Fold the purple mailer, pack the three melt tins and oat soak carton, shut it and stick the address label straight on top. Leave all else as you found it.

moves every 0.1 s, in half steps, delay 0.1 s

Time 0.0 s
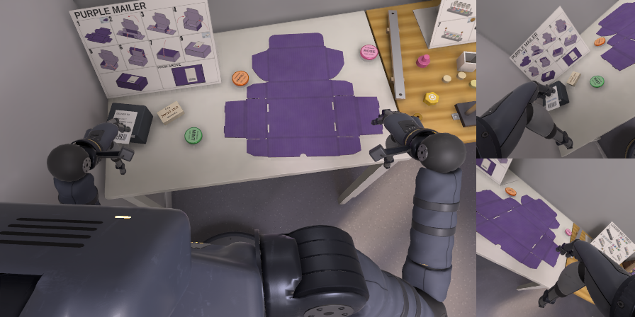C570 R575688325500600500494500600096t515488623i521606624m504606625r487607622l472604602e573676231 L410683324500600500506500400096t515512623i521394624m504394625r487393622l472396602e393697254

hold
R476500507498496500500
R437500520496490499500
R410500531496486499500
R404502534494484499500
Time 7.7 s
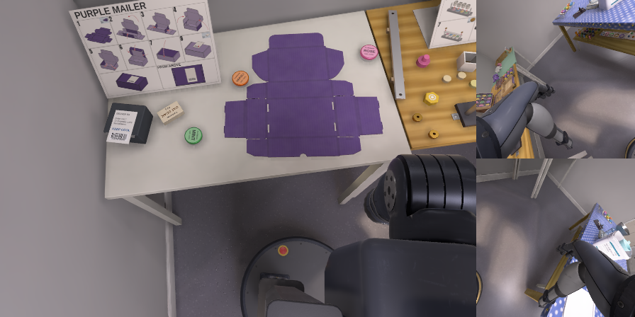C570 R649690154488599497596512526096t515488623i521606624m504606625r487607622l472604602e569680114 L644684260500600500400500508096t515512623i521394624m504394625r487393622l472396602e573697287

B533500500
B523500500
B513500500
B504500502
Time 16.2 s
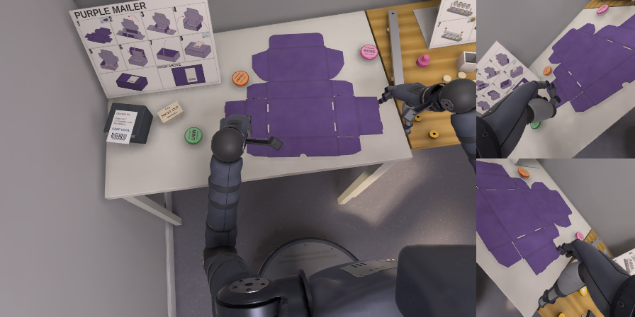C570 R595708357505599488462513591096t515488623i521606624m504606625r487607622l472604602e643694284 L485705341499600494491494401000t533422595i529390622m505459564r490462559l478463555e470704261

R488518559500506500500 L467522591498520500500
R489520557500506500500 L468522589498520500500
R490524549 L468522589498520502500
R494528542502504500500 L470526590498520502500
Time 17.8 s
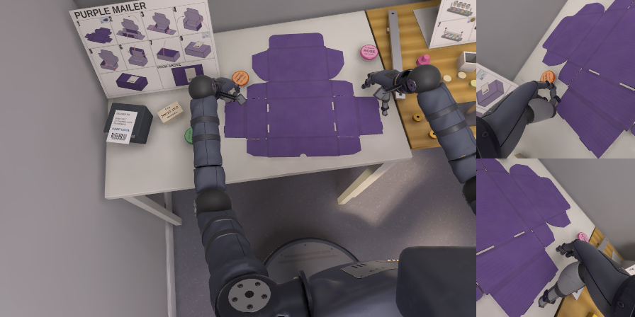C570 R592727380504599489467512593096t515488623i521606624m504606625r487607622l472604602e632693292 L472728380496599489465488407000t533422595i529390622m505459564r490462559l478463555e469688286

R499536496 L501536494
R499532496 L501530496
R499520496 L498520498
R500508498
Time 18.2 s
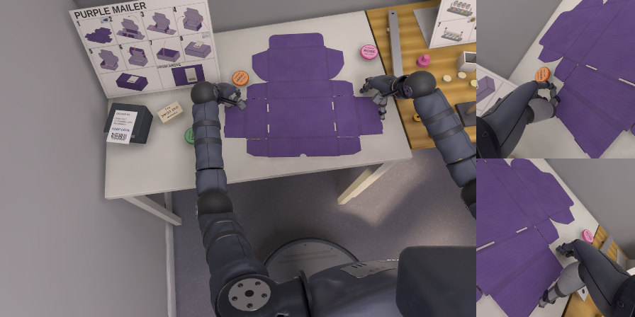C570 R591734379504599489467512593096t515488623i521606624m504606625r487607622l472604602e632695291 L473734379496599489465488407000t533422595i529390622m505459564r490462559l478463555e470689285

hold
L500502500
R500506498 L500502498
R502506490 L500500488
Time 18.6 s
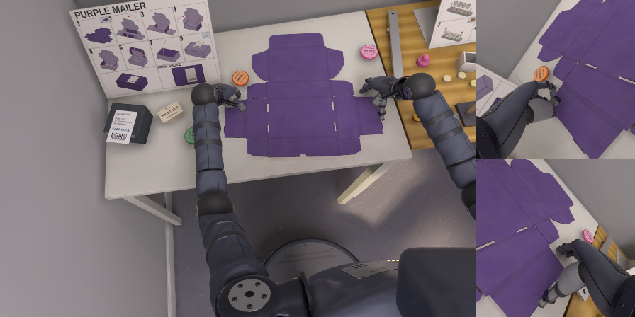C570 R591734379504599490467511594096t515488623i521606624m504606625r487607622l472604602e632695290 L473735379496599489465489407000t533422595i528390621m505459564r490462559l478463555e470690284

R502506480 L501498476i501501500
R503504474 L505498462498498500500
R506504471496498499500 L507500453498496500500
R509504467496496499500m501496502 L508500449500496500500i500501500
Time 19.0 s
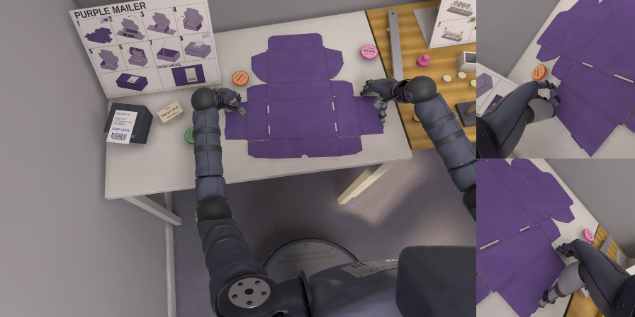C570 R592734375504599490466511594096t515488623i521606624m504610624r487607622l472604602e634697287 L473735373496599489466488407000t533422595i529390621m505459564r490462559l478463555e468695277

R509504465498494500500m501495502 L510500449500496500500
R509504463 L510500451500496500500
R511504464496496499500m501494501 L510500451500496500500e505526456
R511504464496494499500m500494501 L510500449498496500500
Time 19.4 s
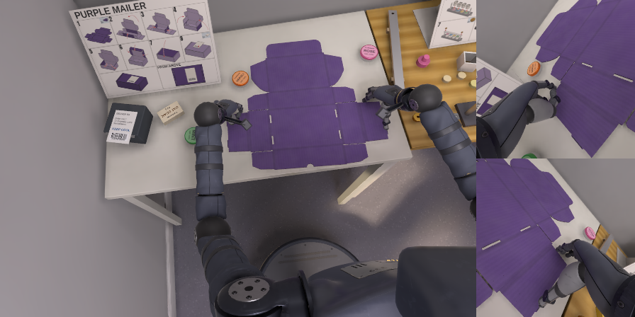C570 R593734369504599491464510593096t515488623i521606624m504609625r487607622l472604602e637698283 L475735364496599489469489406000t533422595i529391621m505459564r490462559l478463555e468700269

R511506464496494499500 L510502449498496500500
R509506463496496499500 L510502451498496500500
R510504461496496499500m500496501 L510500451500496500500
R510506461496494499500 L510500449500496500500
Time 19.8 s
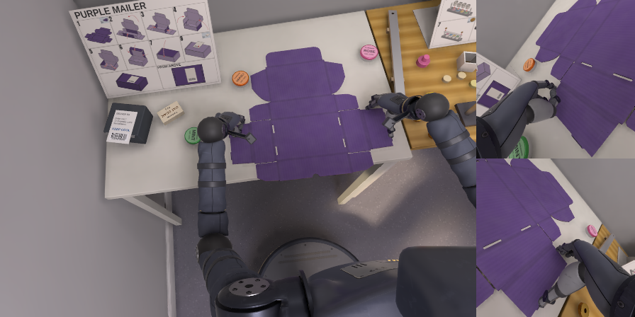C570 R595734362505599490460511591096t515488623i521606624m504606625r487607622l472604602e642698277 L477735353497599489472488405000t533422595i529390621m505459564r490462559l478463555e468704259

R511506464496494499500 L510500449498496500500
R511506465496496499500 L510500451498494500500
R509506465496496499500 L509500453
R509506467496496499500 L509502457500496502500
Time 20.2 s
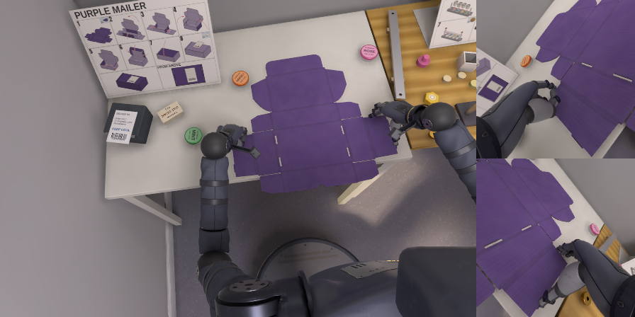C570 R597734354505599491457510590096t515488623i521606624m504606625r487607622l472604602e647699270 L480735340498599489476489404000t533422595i529390621m505459564r490462559l478463555e468708247

R508504469496496499500i500499501 L507502463
R507504473496496497500 L507500467498498500500
R507502477496496497500m500496500 L505498473498498500500
R504490489496498499500 L502488492
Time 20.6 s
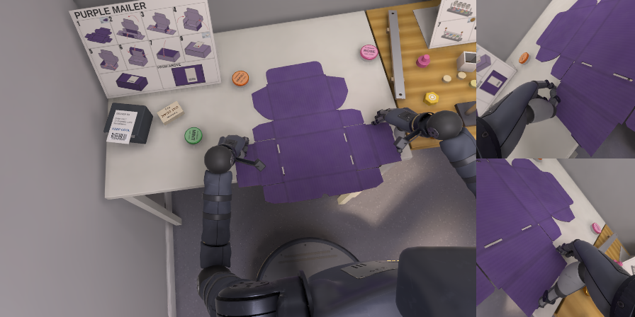C570 R599734349505599491455511588096t515488623i521605624m504606626r487607622l472604602e650698267 L481735333497599489478488403000t533422595i529390621m505459564r490462559l478463555e469709241

R500474500 L497478514500502498500i499501501
R495466503500496500500m500501500 L496480528505510495500i500500501
R491472494502492502500i500502499m500503500 L498490530507516493500
R486482479502488502500m500503500 L500498531510524492500
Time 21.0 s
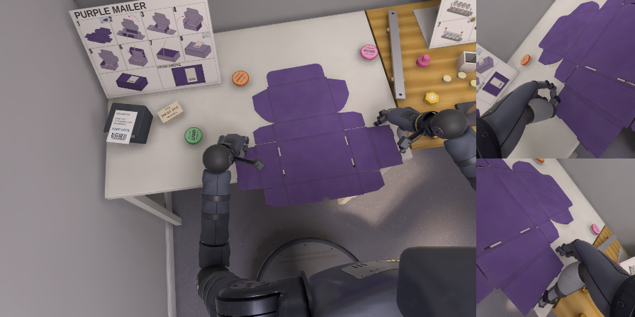C570 R599729348506599490452511587096t515488623i521604625m504603626r487607622l472604602e652697268 L481732336499600491474491404000t533422595i529390622m505459564r490462559l478463555e467708244

R482492466503484505500m500502500 L500504533513530488500i500500499
R476500455503480507500 L500508533515530487500
R474506446505476507500 L500508533515528489500
R471508439505474507500 L500508531515528489500
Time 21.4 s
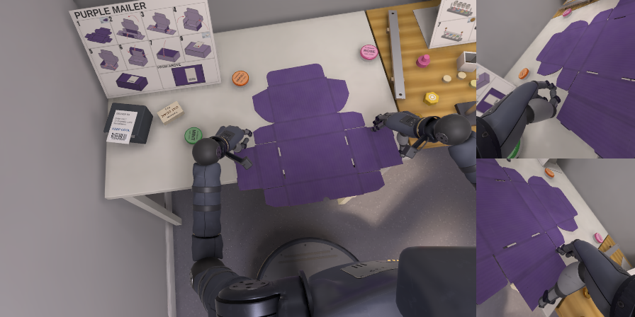C570 R595727342503600493443508582096t515488623i521602626m504606626r487607622l472604602e654696264 L481732342505600498456500410000t533422595i529391621m505459564r490462559l478463555e464706247

R471508439505474507500 L502508531515528489500
R471510439505474507500 L500508531515528489500
R471510439507474507500 L500508531513530488500
R471510439507474507500 L500510531513530488500
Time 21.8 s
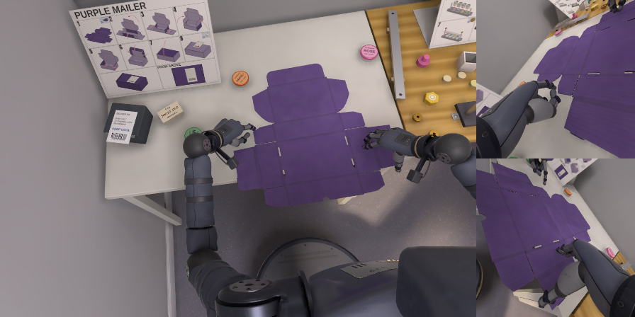C570 R588730327499600498426501567096t515488623i521602626m504606626r487607622l472604602e659695253 L482734350515599507437515424000t533422595i529390621m505459564r490462559l478463555e461703254

R471510441505474507500e511494465 L502510531512528490500
R471510441505474507500 L502508531512528490500
R471510439505474507500 L502508531515528489500
R471510439505474507500 L500510533515528489500
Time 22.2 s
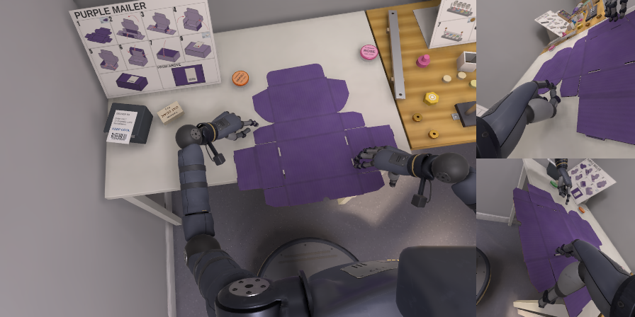C570 R582731316494600501416495554096t515488623i521602626m504606626r487607622l472604602e661694248 L482736356523597511425525439000t533422595i529390621m505459564r490462559l478463555e461701261

R471510441505474507500 L500510533513528488500
R471508441507474507500 L500508533512530490500
R475508444505476507500 L500508529512528490500
R485506464503484505500 L500504518509516494500
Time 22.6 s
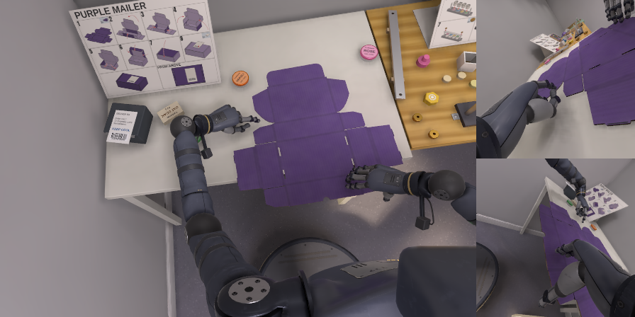C570 R575733302488599504407487534096t515488623i521602626m504606626r487607622l472604602e665690242 L483738364536592514416538462000t533422595i529390621m505459564r490462559l478463555e463692278

R495502487 L501502506
hold
R500500500
hold
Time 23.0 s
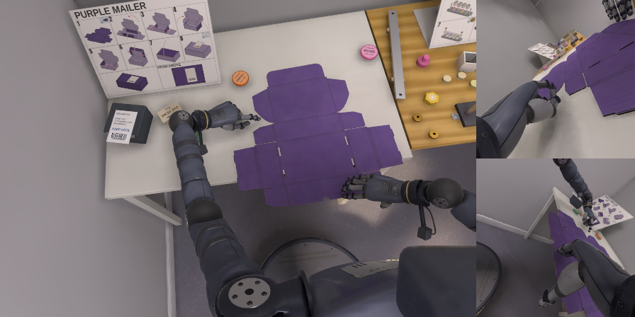C570 R574734299487599505405486529096t515488623i521602626m504606626r487607622l472604602e665690242 L483738365538591515415541467000t533422595i529390621m505459564r490462559l478463555e463691280

Rt517509502i501509497m500504499r500501500
Rt548539497i502520491m500513497r499508497l499502499
Rt559569480i504533480m500528492r498521491l496506496
Rt538588460i505532477m500536485r497526486l492512490
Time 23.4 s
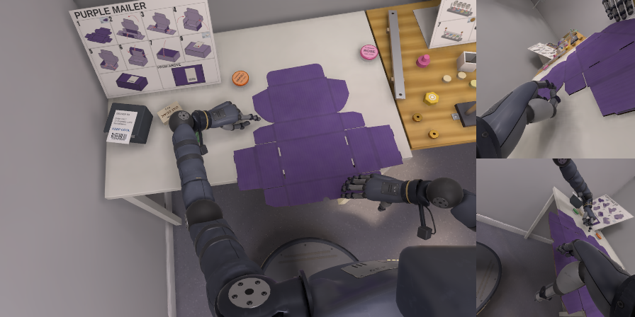C570 R574734299487599504405486529091t549508624i522615620m504615624r487612620l471605602e665690242 L483738365538591515415541466000t533422595i529390621m505459564r490462559l478463555e463691280

Rt496582454i504520483m500528484r496526482l491514487
Rt478552469m500518485r497517486l492513486
Ri501504496m500509490r498510491l495509490
Rt489507497i500502497r499505495
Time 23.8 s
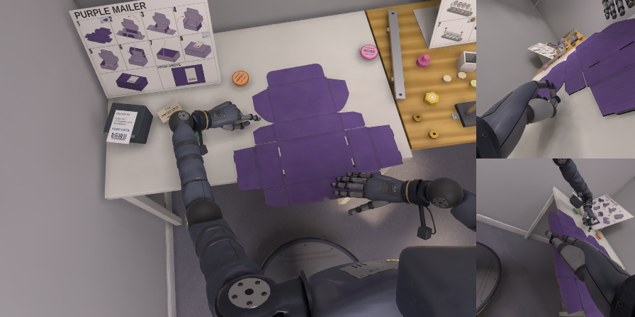C570 R574734299487599504405486529031t566597577i526638604m504648607r483640602l463617592e665690242 L483738365538591515415541466000t533422595i529390621m505459564r490462559l478463555e463691280

R500502500i500505494
R502518500 L500500498
R502536500500498500500 L499500496
R504544501 L497500493500498500500
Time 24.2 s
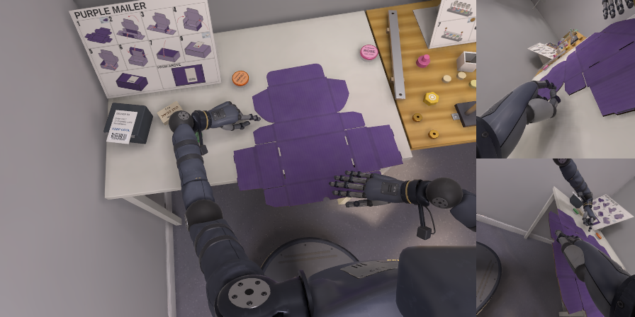C570 R574735299487599505405486529027t555604574i526640602m504653602r482645598l461621588e665690242 L483738365538591515415541466000t533422595i529390621m505459564r490462559l478463555e463691279

R504542501502498500500 L499500494
R502536502506498501500i501503496e493508486 L499500496
R499530504514500503500e492508480
R499528506518500502500
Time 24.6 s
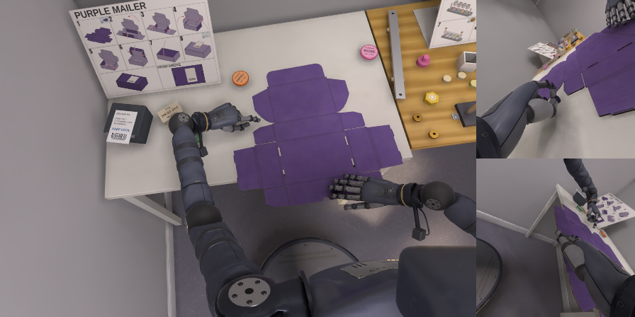C570 R574745300486599507405484527028t555604574i526640601m504653602r482645598l461621588e663692239 L483738364538591516415541466000t533422595i529390621m505459564r490462559l478463555e463692278

R499528504518500502500i500503496
R499528504518500502500i500503495
R501528504516500501500i500503495m501500501
R499528506516500501500i500503494m501500501
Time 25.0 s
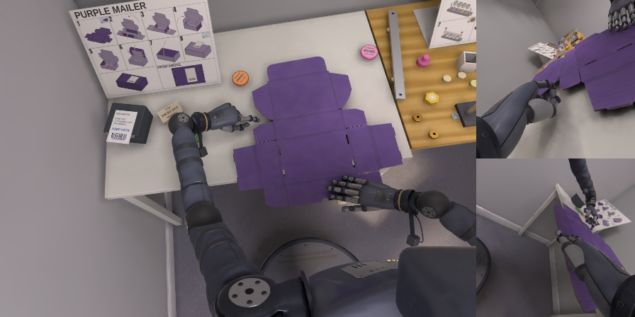C570 R574750301484597519405480525028t555604574i527641600m504654601r482645598l461621588e663692236 L483738364538591516416541466000t533422595i529390621m505459564r490462559l478463555e463692278

R499526504516500501500i500500499m501499502r500501499 L504500501
R500518502510500502500i500501498r500501499 L524504503501500494500
Rm501498502 L544510505504502489500
Ri500501499r500500499 L554512507505502485500
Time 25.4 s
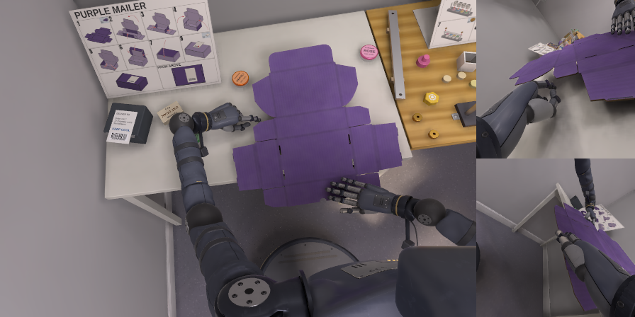C570 R574755302482594529406475523030t555604574i527643597m504655601r482647596l461621588e663692235 L486739364540590516417544466000t533422595i529390621m505459564r490462559l478463555e465693278

Rm500498503 L555510509505502485500
Rr500499500 L555510509505504485500
R500498500m500498502 L549508508507504487500
R498484498490504498500m500498502r500499500 L532504504
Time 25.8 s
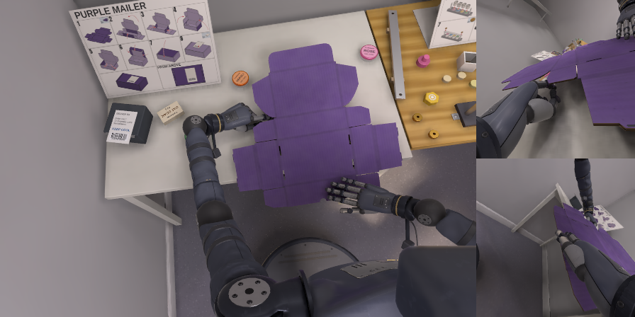C570 R574755302482594529406475523030t555604574i527643597m505654602r483645598l461621588e663692235 L498741366551584519421554470000t533422595i529390621m505459564r490462559l478463555e472694281

R499468494482506498500m500500499r500501498 L512502500500500498500
R497456493478508500500m499500499l499502497
R495456495477510502500m499501499 L498500500i500501501
R486458499477512502500r499503496e480516498
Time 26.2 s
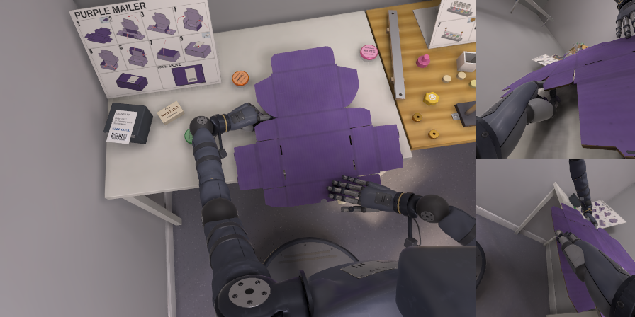C570 R574748301484597518407479530029t555604574i527643597m504652603r483642601l460621588e662693234 L501741367552583519422556471000t533422595i529390621m505459564r490462559l478463555e472694281

R477464504482514500500l500502497e466526497 Li500500501
R458474514489518502500e444542493 Li500499500
R442486525497524504500
R426492534501530504500
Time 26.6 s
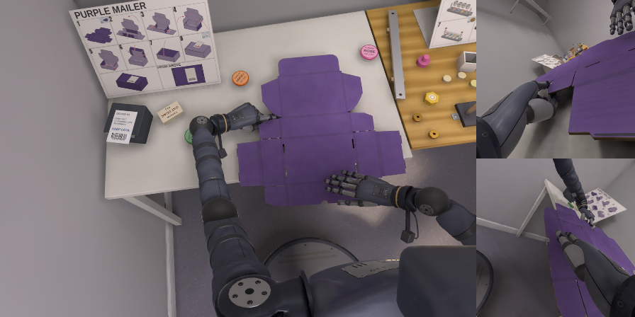C570 R567742302484598509412481543029t555604574i527643597m504653602r482642601l461621588e650701233 L501741367552583519422556471000t533422595i529391622m505459564r490462559l478463555e472694281

R419494537502532502500 Li500498499
R415494538504534503500
R415492538504534503500e376534489 Li500498499
R417492538504534503500e398522510
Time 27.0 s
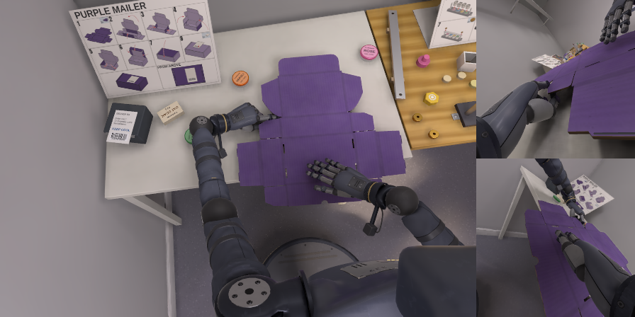C570 R549740310484598514425479563029t555604574i527643597m504653602r482642601l461621588e624711230 L501741367552583519422556471000t533422595i529390621m505459564r490462559l478463555e472694281

R421496539504532503500e422516525 Li500499499
R437506530504524503500e448510524
R460518518504516503500e474504519 Li500500499
R482530507e505502517
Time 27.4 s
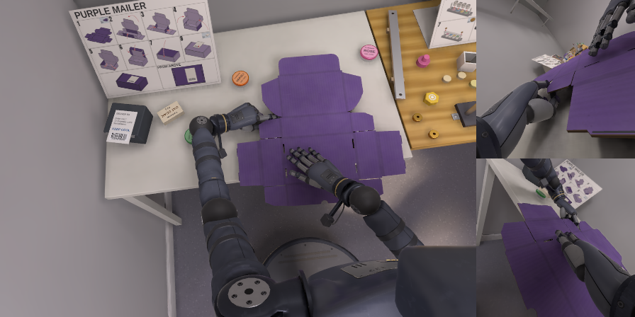C570 R535740317486597518439477576029t555604574i527643597m504653602r482642601l461621588e612713234 L501741367552583519422556471000t533422595i529389621m505459564r490462559l478463555e472694281

R496540501502502500500e524500521
R502544498m500501499r500502497e530500522 Li500499500
R502546498m501500500r500501498e526498522 L500494500500502498500
R502536498m501497503r501500499e515500517 L500466502503508496500
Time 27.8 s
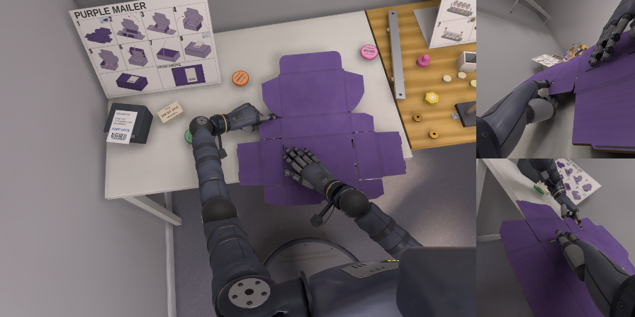C570 R533747318485596522443473577031t555604574i527644596m504656599r482646596l461621588e616713238 L501742367552583519422555471000t533422595i528393622m505459564r490462559l478463555e472693281

L502436502503514495500
Rm501495506r501496504l499502498 L502424488500518498500t500499499i500494498
Rm501495506r501496504l499502498 L506428471498518502500t500498498i500491497
Ri500498503m502493509r501495504l499501498 L507438455496514507500i500490497
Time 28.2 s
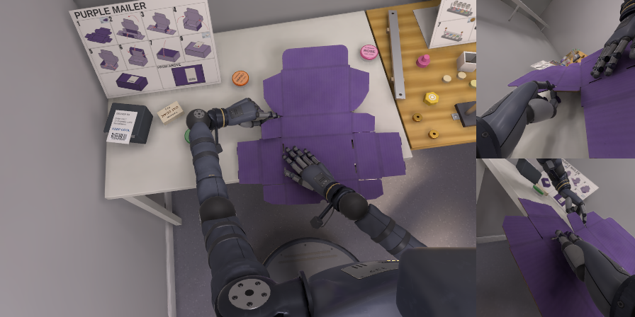C570 R533748319483595525443470577033t555604574i527645594m504658596r482648594l460622586e617713238 L501730364554583514420556480000t533423596i528398624m505459564r490462559l478463555e470694280

Rm502492510l499501498 L510448441496514511500i501490497
Ri500497504m502490512r501495504 L512462429497514514500t499499498
Rr502494506l499501498 L513478423497516516500t499500500i504489496
Ri501496504m502489513r502494507l499501497 L516496422495518515500i504487496
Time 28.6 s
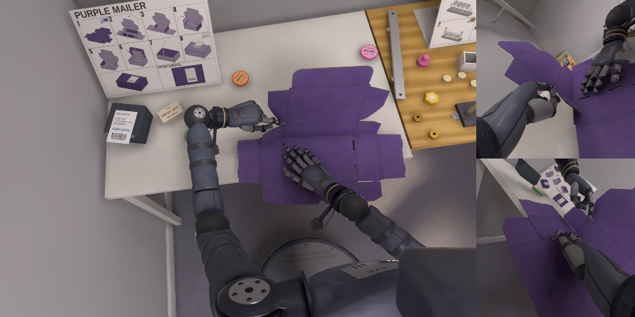C570 R533748319482595526444469576033t555604574i527646594m503659595r482648591l460622586e617713237 L502721351546589509412546486000t532421593i524399624m505459564r490462559l478463555e466699269

Ri501496505m503488514r502494507 L515510424495518515500t500501501i506485495
Ri500496505m503490511l500502496 L516526428497518516500i507486494
Rm502490510r499501499l500502497 L507538444499514516500i502500499
Ri500498503r499502499 L487524493500502502500i500504501
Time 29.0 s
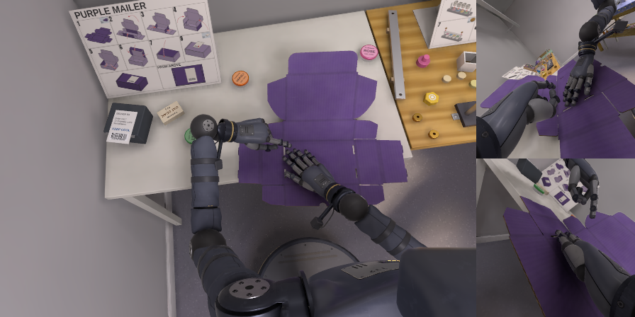C570 R533749318483596524443471577030t555604574i527644597m505654601r483644597l460622586e617713238 L505723337536593503407536495000t532422594i529385620m505459564r490462559l478463555e464702262

Ri500497503r499501500l500502498 L467500544501492486500i498505502
Ri499496504r500499502 L455488571500486478500
Rr500499502l500501498 L455486575500484478500
Ri499498502m502491510l500501498 L456486567502484480500
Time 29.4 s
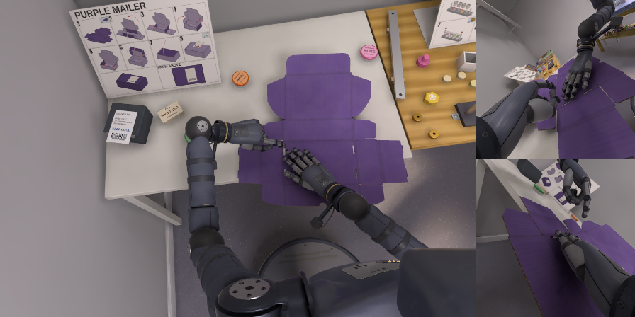C570 R533749319483596523443471577029t555604574i527643598m504653601r483645597l460624585e617713239 L498724344543590505410543491000t532422594i529390621m505459564r490462559l478463555e463699268

L452486556503484484500
Rl499502498 L440488533502480492500
L429490508500474498500
L420490490500472502500
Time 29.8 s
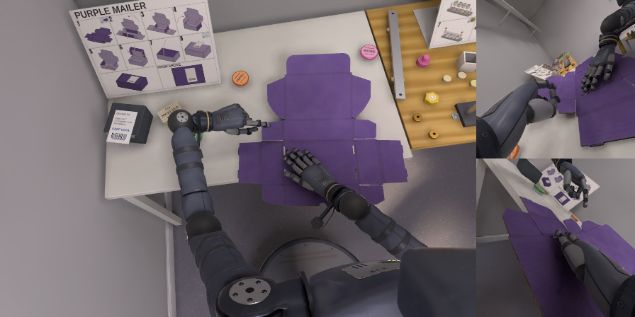C570 R533749319483596523443471577030t555604574i527643597m505654601r482645597l460623585e617713238 L487721354550586512417552479000t532422594i528390621m505459564r490462559l478463555e460696270

R500510498m501491509l500501499 L426490481499474504500
R500488498i499498502e512500531 L463488472497478504500
R502464498e524498552 L504484462497482504500
R508448502493496495500i500501499m502492507e526496552 L525482454497484504500
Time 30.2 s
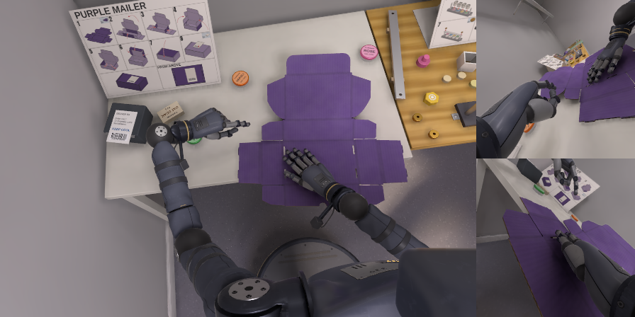C570 R533748318484596523443472577028t555604574i526642599m504652604r482645597l460624584e618713240 L475719350546587520421550466000t532422594i528390621m505459564r490462559l478463555e456698262

R518442502495492497500i501502498m501500500 L530480451497484504500
R538452504495482495500m499507494 L528480451497484504500e517524436
R558466507493470493500m499508492 L528480453497484504500
R569472510493464493500 L527480456499484504500
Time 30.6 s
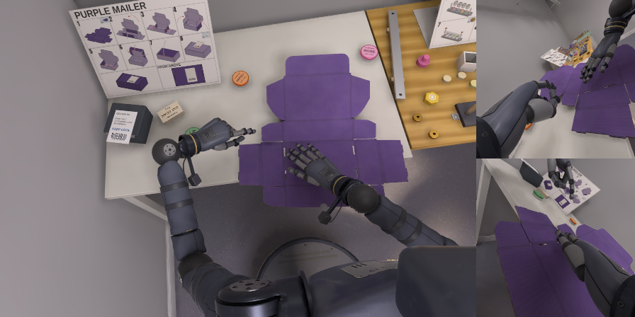C570 R538737319486598517435478572028t555604574i527643597m505650606r482645597l460624584e631710254 L481714338540588524425547454000t532422594i528390621m505459564r490462559l478463555e459705244

R573472511493464493500m499503496 L529482455500484502500
R571472510491464492500m499503496 L528480453498484502500
R570472508492464490500m500503496 L526480452498484502500
R570472508493464493500 L524482454497484504500
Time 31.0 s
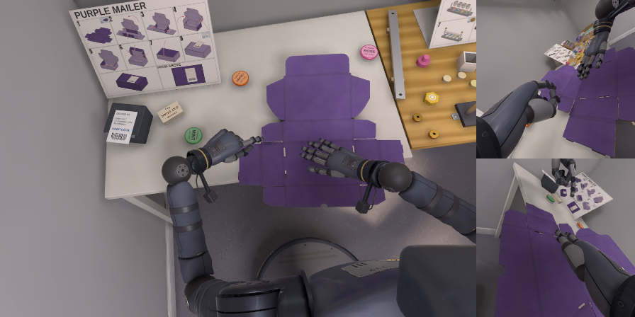C570 R552731320488599510418485556028t555604574i527643597m504652604r482645597l460624584e647701265 L487711330535589527429545445000t532422594i528390621m505459564r490462559l478463555e462707234

R566474509493466493500 L525484458497486504500
R542484506495480495500 L518488473498492502500
R514494501
hold
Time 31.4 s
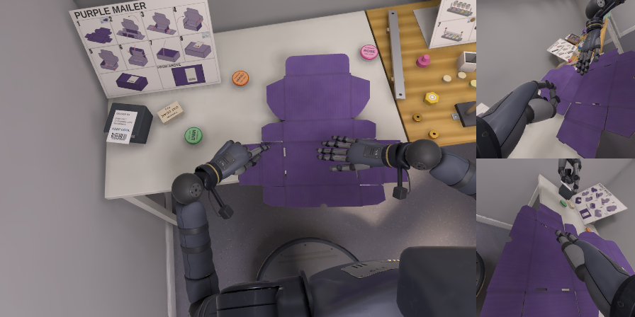C570 R565726322492600504407491536028t555604574i527643597m505651606r482645597l460624584e660688273 L491707322531591529434542438000t532422594i528390621m505459564r490462559l478463555e465708225

L496502501500500500500
R500502500
hold
R490506498502508502500 L495506515500504500500
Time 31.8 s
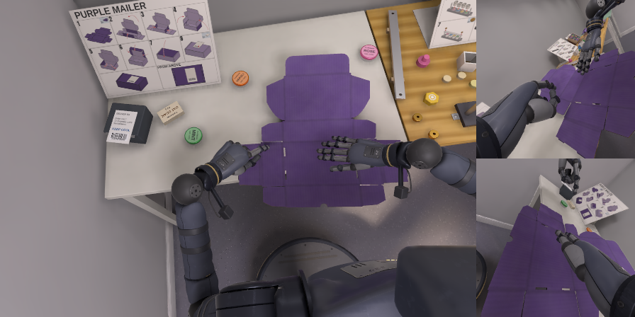C570 R565726322492600503407492536028t555604574i527643597m505651606r482645597l460624584e660688273 L491707322531591529434542438000t532422594i528390621m505459564r490462559l478463555e465708225

R469514494503522505500 L480516541500510498500e489498547
R453520491505530505500 L469522563500516498500e482494570
R451522490505534505500 L466524569500518500500
R451522490505536505500 L468524569502518500500
